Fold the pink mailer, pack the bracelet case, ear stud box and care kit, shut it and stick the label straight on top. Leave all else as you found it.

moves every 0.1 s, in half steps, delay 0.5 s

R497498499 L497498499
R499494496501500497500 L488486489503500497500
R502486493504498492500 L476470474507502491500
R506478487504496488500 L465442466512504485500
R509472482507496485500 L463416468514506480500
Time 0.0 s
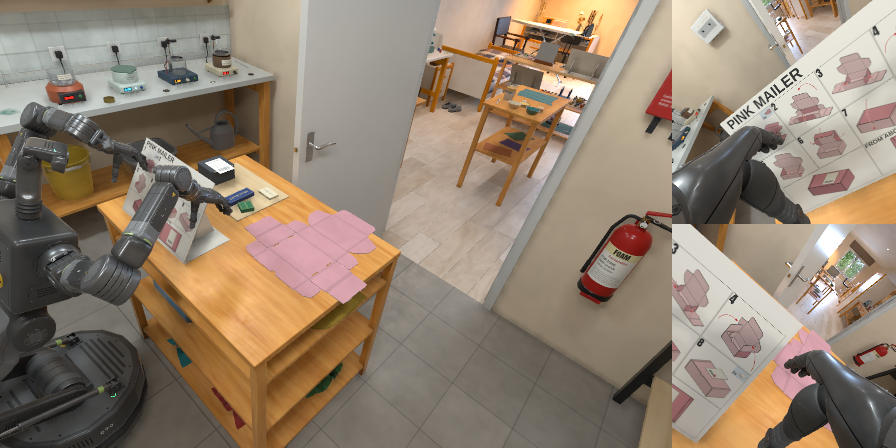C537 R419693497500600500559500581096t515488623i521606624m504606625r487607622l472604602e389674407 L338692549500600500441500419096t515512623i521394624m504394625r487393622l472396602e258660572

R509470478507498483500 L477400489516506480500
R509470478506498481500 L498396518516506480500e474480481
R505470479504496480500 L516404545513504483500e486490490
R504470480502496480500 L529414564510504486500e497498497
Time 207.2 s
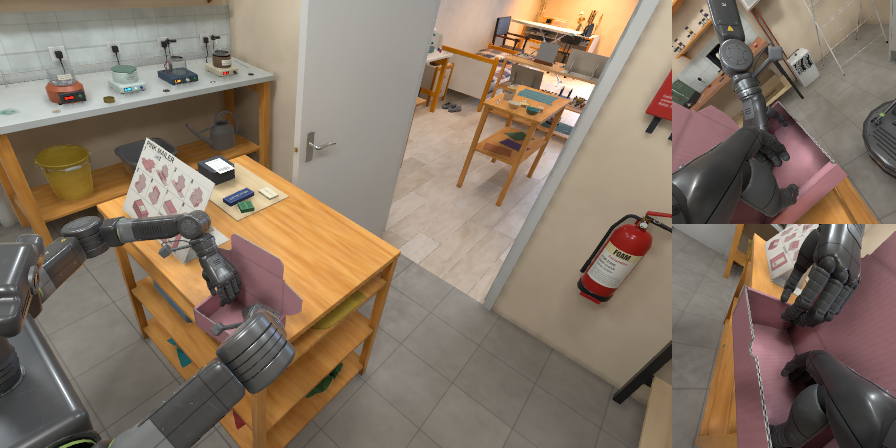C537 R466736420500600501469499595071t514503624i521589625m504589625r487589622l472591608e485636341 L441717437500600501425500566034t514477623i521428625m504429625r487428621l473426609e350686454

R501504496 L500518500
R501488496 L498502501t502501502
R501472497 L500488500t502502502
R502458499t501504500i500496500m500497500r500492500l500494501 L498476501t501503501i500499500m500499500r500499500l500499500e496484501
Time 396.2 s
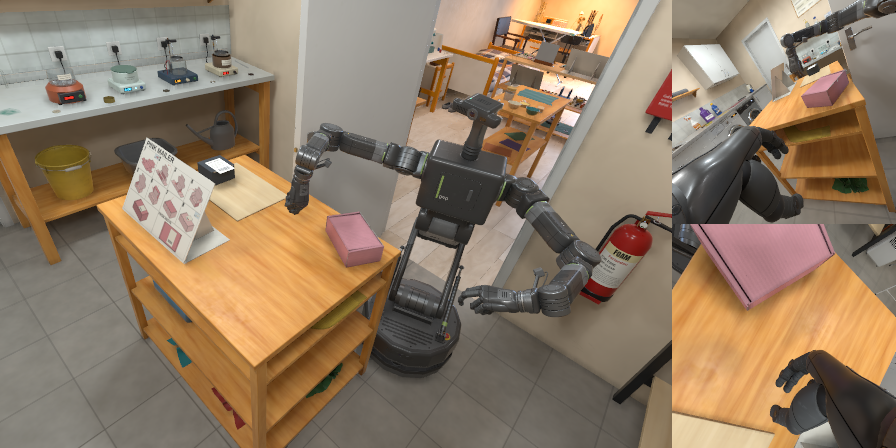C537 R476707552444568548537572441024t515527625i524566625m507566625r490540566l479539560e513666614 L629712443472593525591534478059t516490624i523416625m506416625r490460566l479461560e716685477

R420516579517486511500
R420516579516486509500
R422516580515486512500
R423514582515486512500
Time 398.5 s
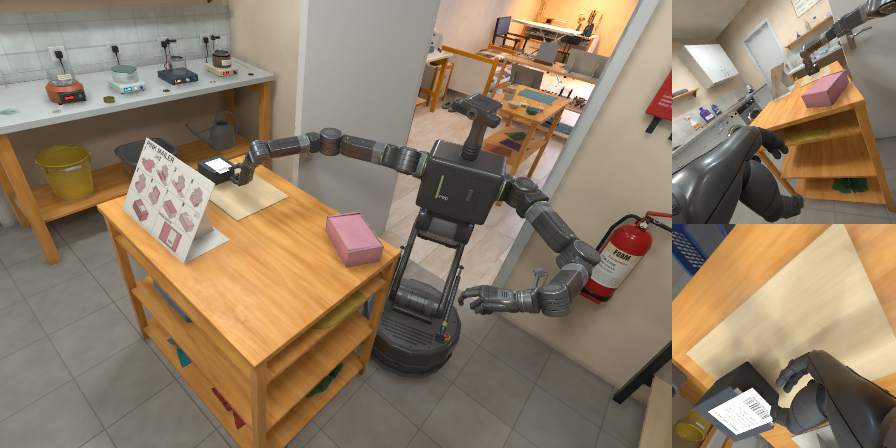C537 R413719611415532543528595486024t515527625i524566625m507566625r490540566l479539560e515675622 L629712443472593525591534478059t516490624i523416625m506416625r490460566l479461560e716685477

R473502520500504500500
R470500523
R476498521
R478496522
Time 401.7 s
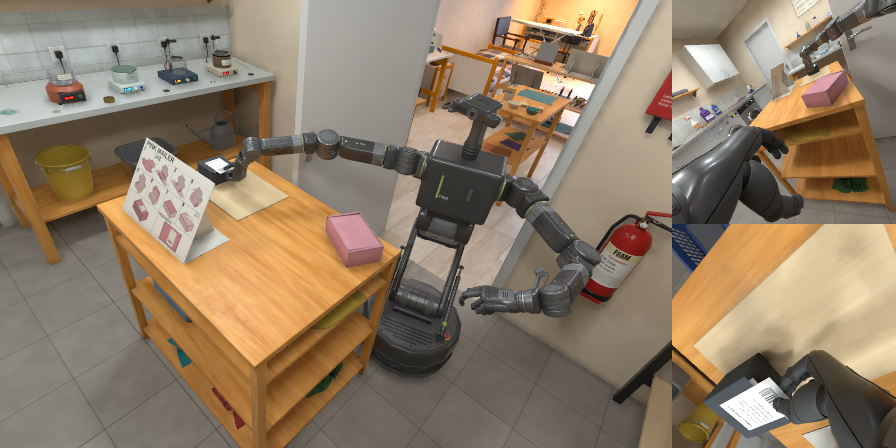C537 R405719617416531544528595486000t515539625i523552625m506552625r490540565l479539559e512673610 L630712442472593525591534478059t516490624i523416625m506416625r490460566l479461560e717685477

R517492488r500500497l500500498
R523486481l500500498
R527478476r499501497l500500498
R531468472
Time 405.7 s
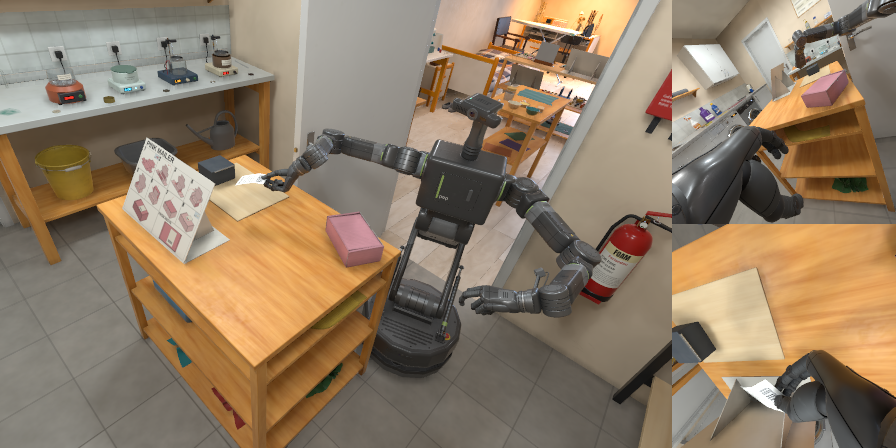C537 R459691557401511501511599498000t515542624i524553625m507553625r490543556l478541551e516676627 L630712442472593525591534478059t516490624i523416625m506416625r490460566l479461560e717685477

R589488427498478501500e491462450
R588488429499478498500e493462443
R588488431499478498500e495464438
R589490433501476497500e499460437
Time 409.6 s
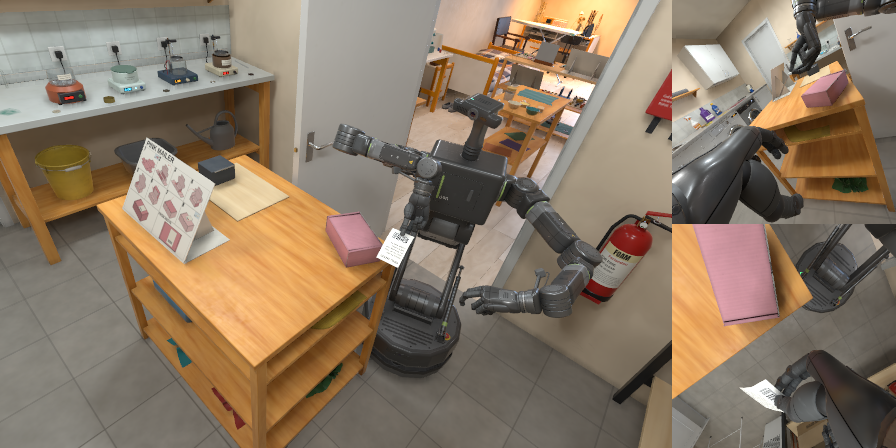C537 R575686490463546420525588539000t515542624i524553625m507553625r490543556l478541551e528642561 L629712442472592525591534477059t516490624i523416625m506416625r490460566l479461560e716685477

B493501428
B493501427
B493500430
B493500435
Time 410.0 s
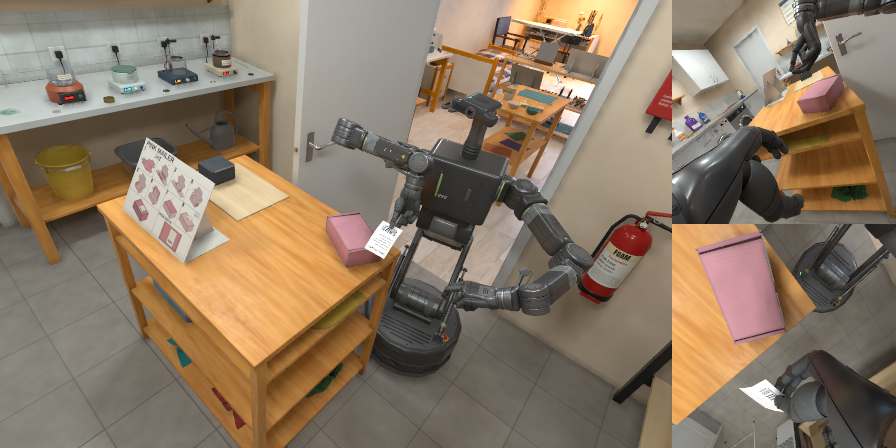C537 R564685503452546425530588535000t515542624i524553625m507553625r490543556l478541551e526642579 L611712448475592529587534465059t516490624i523416625m506416625r490460566l479461560e702685470

B494500446
B496500459
B497500474
hold
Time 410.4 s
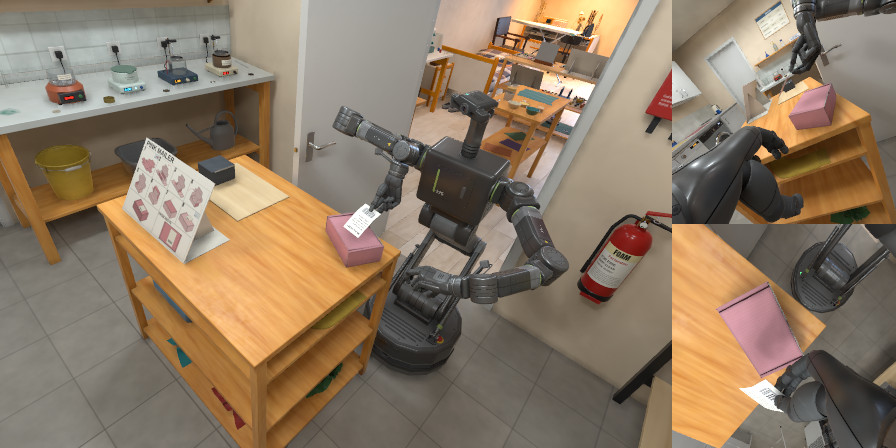C537 R550685525438546437537588528000t515542624i524553625m507553625r490543556l478541551e529642608 L584712462482592534578534447059t516490624i523416625m506416625r490460566l479461560e678685464

hold
hold
hold
hold
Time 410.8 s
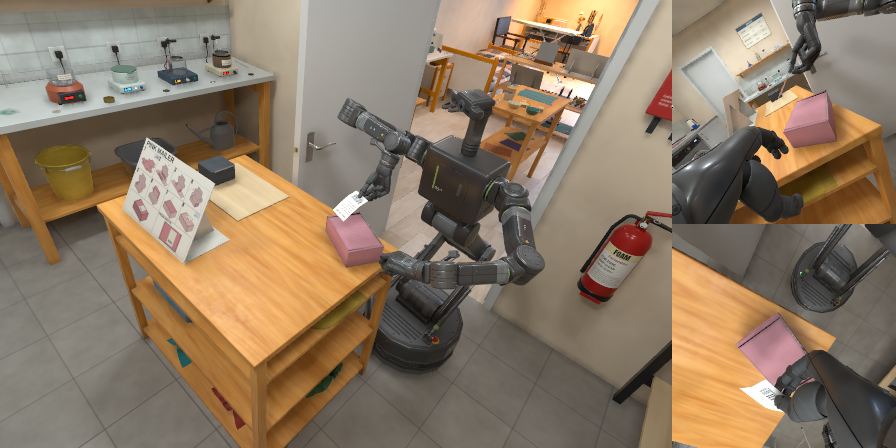C537 R544685541430546446541588523000t515542624i524553625m507553625r490543556l478541551e534642625 L569712473487593535570534438059t516490624i523416625m506416625r490460566l479461560e663685463

hold
R503522501
R504546499
R504564499
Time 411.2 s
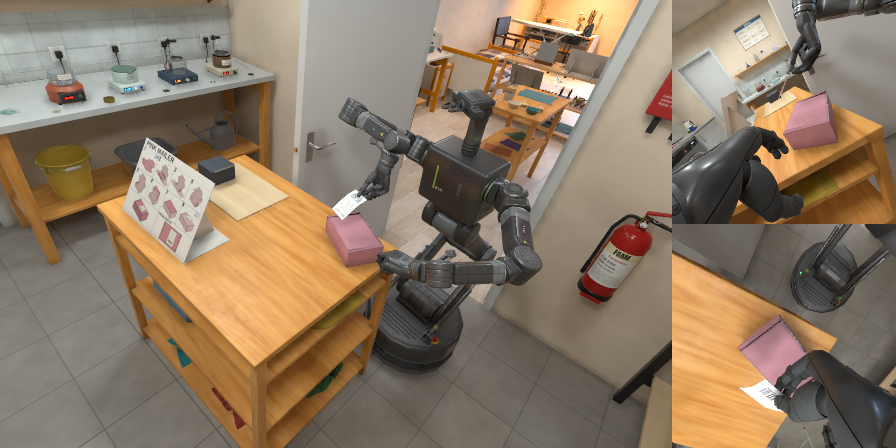C537 R544686540430546446541588523000t515542624i524553625m507553625r490543556l478541551e534642625 L569712473487593536570534438059t516490624i523416625m506416625r490460566l479461560e663685463

R504558499500498500500
R503538501
R503514501
hold
hold
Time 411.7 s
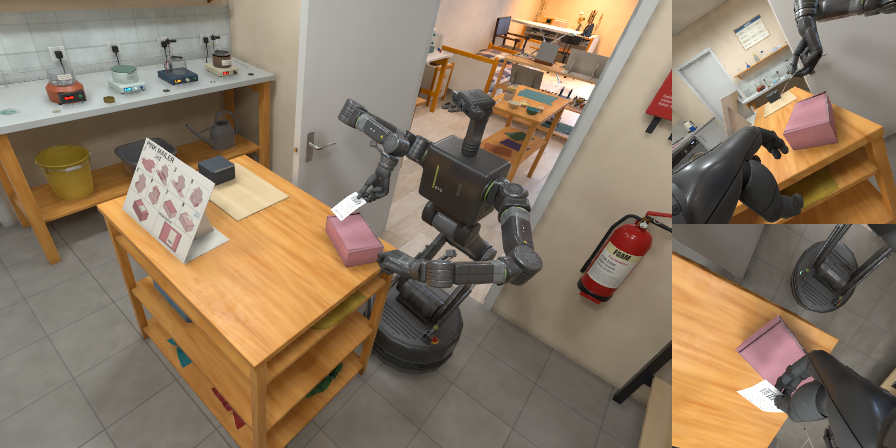C537 R544691540430546446541588523000t515542624i524553625m507553625r490543556l478541551e533646624 L570712473487593536570534438059t516490624i523416625m506416625r490460566l479461560e663685463

hold
hold
hold
Rt501510496i498496498 L499498504
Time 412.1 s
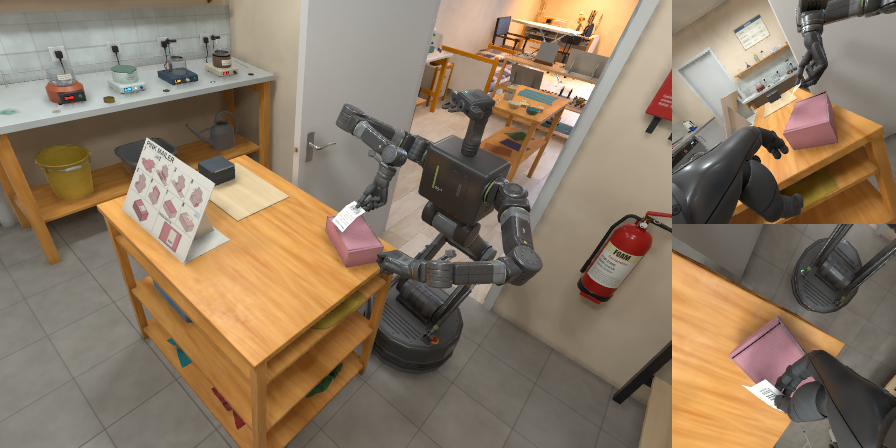C537 R544698540430546445540589523000t515542624i524553625m507553625r490543556l478541551e532648623 L569712473487593536570534438059t516490624i523416625m506416625r490460566l479461560e663685463

hold
L499498504
hold
hold
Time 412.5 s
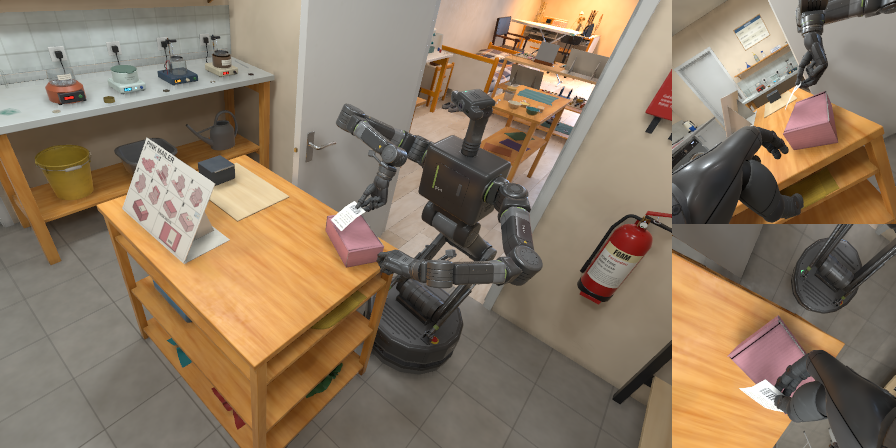C537 R544698540430546445540588523000t515542624i524553625m507553625r490543556l478541551e532648623 L569712473487593536570534438059t516490624i523416625m506416625r490460566l479461560e663685463

hold
R507518502503510501500
R514536504503520501500
R521542505503518501500
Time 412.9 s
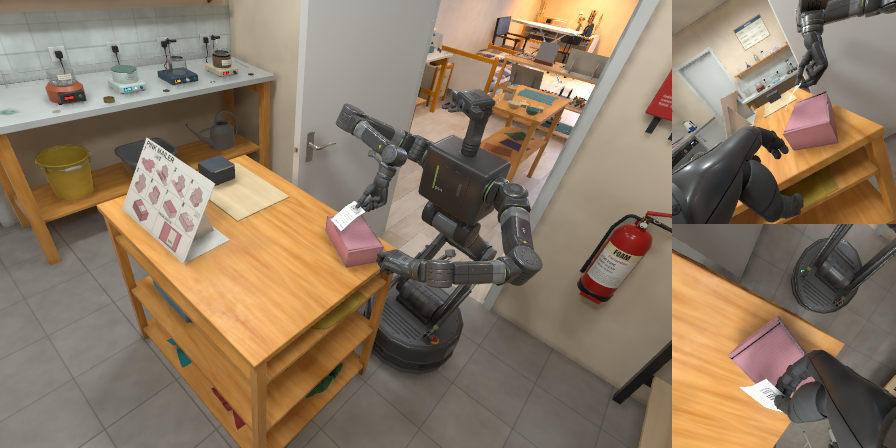C537 R544698540430546445540588523000t515542624i523553625m507553625r490543556l478541551e532648623 L569712474487593536570534438059t516490624i523416625m506416625r490460566l479461560e662685463

R523536507e502502476
R522530509e501504485
R520526510500500500500
R516526509
R513526508
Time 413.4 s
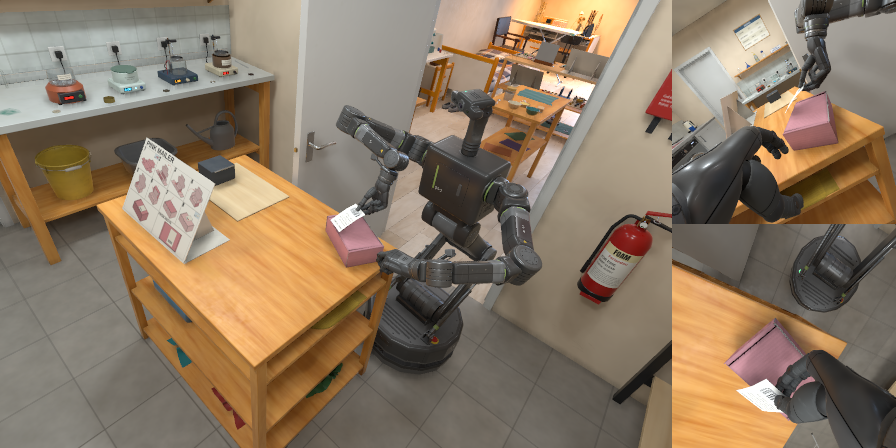C537 R546703540425547453542588521000t515542624i523553625m507553625r490543556l478541551e532649618 L569712473487593536570534438059t516490624i523416625m506416625r490460566l479461560e662685463

R511526507
R510524505 Lt499496500i500503500m500503500
R508520504 L498496507t499494500i500505500m500505500
R506516504 L495494515497498499500i500505500
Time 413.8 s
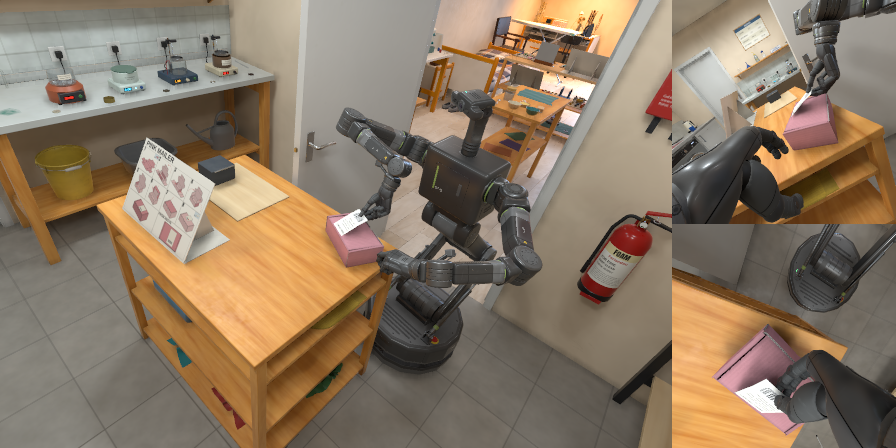C537 R550709542425547453542588521000t515542624i523553625m507553625r490543556l478541551e532650615 L569712474487593536570534438059t516490624i523416625m506416625r490460566l479461560e663685463

R503510503 L481488536493496498500t500499500i500501500m500501500
L468482560490494495500t501491500i500504500m500504500r500500499l500500499
L453478584485492495500t500499500i500502500m500502500r500499500l501500500
Rm499498499 L445476598483490493500t500494500i500504500m500504500r500500499e463462509
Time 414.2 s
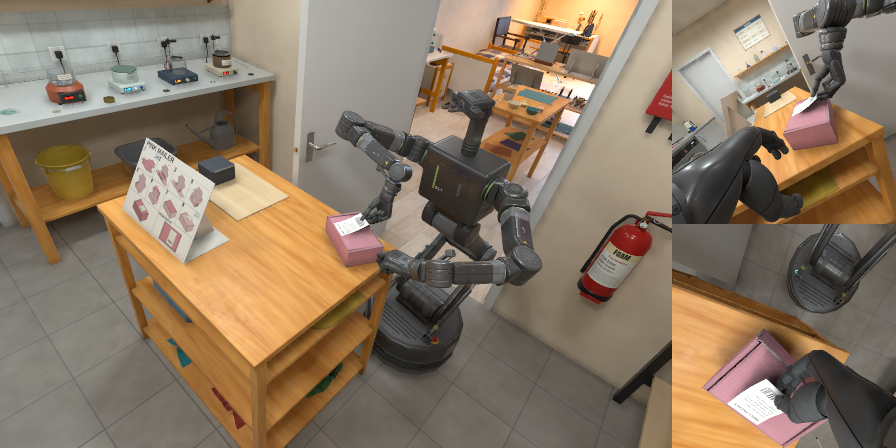C537 R552714542425547453542588521000t515542624i523553625m507553625r490543556l478541551e532653614 L569712474487592536570534438054t515487624i523419625m506419625r490460566l479461560e662685463

L441478605480488492500t499503500i501500500m501500500r500500501e450454513
L441482605482488491500m500499500e441452520
L442490607482488491500i500499500m500499500e431456528
L441494605483490493500e428454536
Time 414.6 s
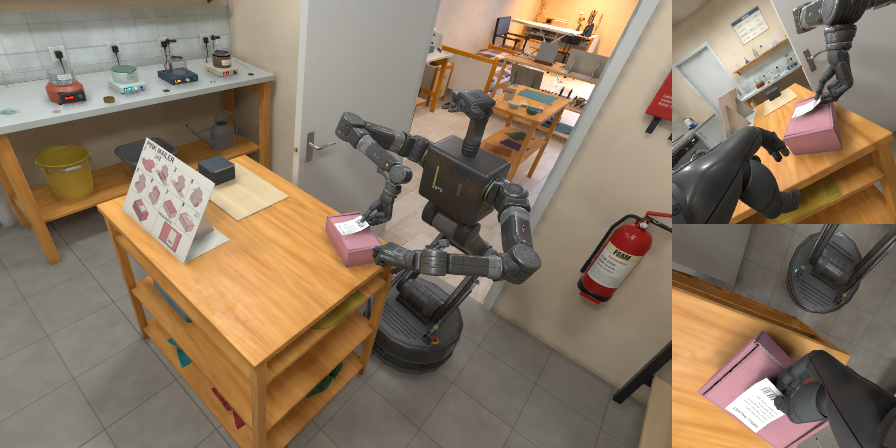C537 R552715542425547453542588521000t515541624i523553625m506551624r490543556l478541551e531653613 L563709483488595530574528439043t516481624i523423625m506423625r490460566l479461559e660683464

L441500605480490492500
Rt500512497i500496499 L441502605482490491500
L446506599482490491500
L453512584485492495500e429470559
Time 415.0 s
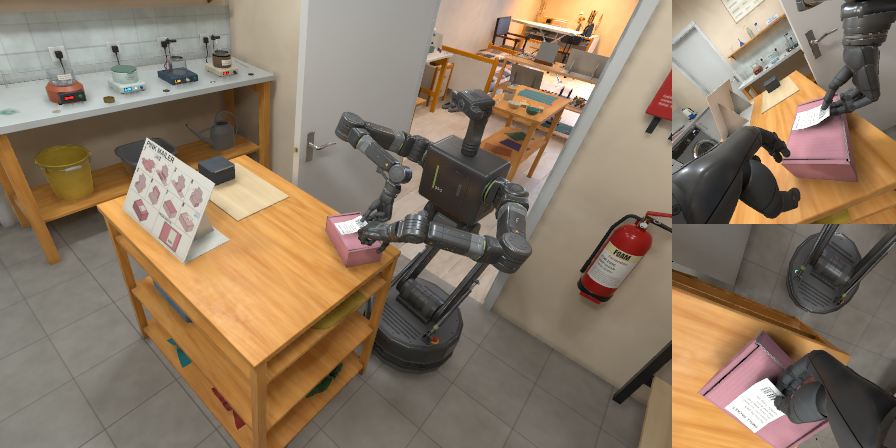C537 R552715543425547453542588521000t514541624i523553625m506551624r490543556l478541551e531653613 L552706503493598517580516442046t515483624i524423625m506423625r490460566l479461560e649674468

L471524557490496497500
L488534527496498499500
L500538506
L504536501
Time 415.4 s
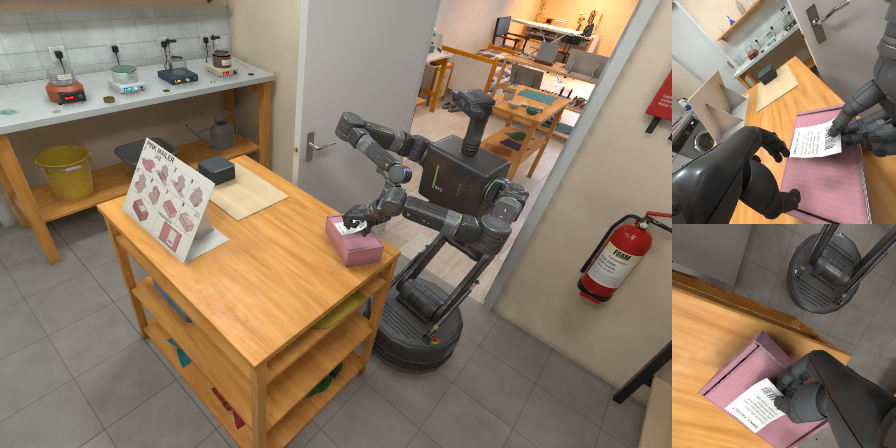C537 R552715543425547453542588521000t514541625i524553625m506551625r490543556l478541551e532653613 L540707522498600505584504446046t515484624i524423625m506423625r490460566l479461560e633666477

L504530501500500500500
L503522501
L502518499
L504520499
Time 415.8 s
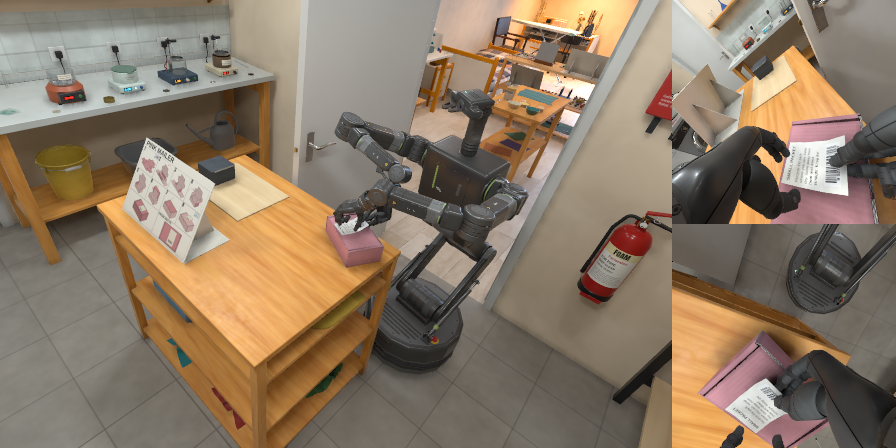C537 R552715543425547453542588521000t514541625i524553625m506551625r490543556l478541551e531653613 L536713529500600500585500447046t515484624i524423625m506423625r490460566l479461560e626665483

Lm500498501
hold
L504518499m500497502
Li500499501
